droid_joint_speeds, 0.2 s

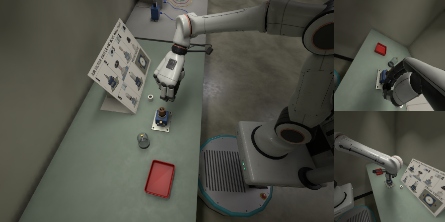R joints 35 16 99 13 89 -136, 532 -166 122, -2 2 -100, 47 88 1, 18, tips 21 47 176, 34 86 178, 9 88 178, -14 61 79, -31 59 73. Torso joints 486. Base. Camera 543 300 722, 2 -53 -85, -100 -5 1

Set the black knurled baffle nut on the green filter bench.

[0.25, -0.32, 0.65, 0.65, -1.04, 0.85, 0.97, 0.000, 0.000, 0.000, 0.000, 0.000, 0.000, 0.002, -0.005, -0.004, 0.000, 0.000, 0.000, 0.000, 0.000, 0.000, 0.000, 0.000, 0.000, 0.00]
